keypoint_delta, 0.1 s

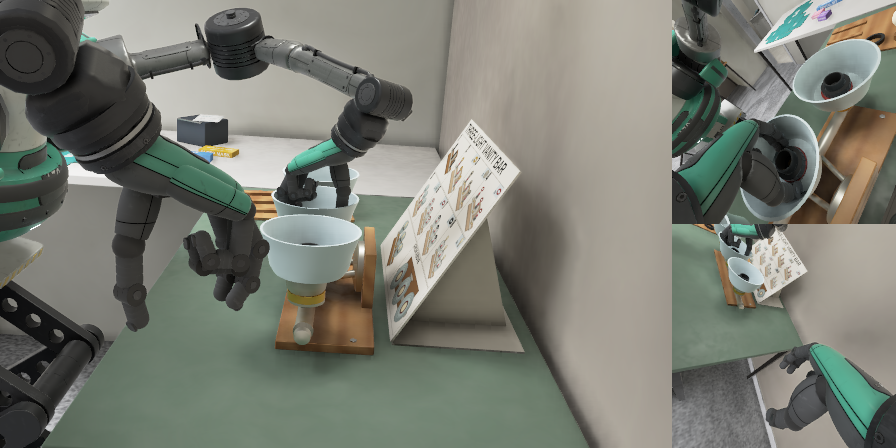R -100 225 505, 0 100 -1, 75 0 66, 62, tips 14 8 124, 23 85 125, 6 85 126, -10 40 66, -22 39 60. L -12 327 1062, -1 100 0, 87 1 -50, 56, tips 17 -11 124, 23 -82 125, 6 -81 125, -10 -41 61, -22 -40 54. Base. Camera 457, 2 30 95, 100 -6 0

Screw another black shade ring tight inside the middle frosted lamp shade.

R499499501497501496503501502t500500500i500500500m500500500r500500499l501500500 L498479504519500498483501502t499506500i501493500m501484499r500501505l501500504 B500500500
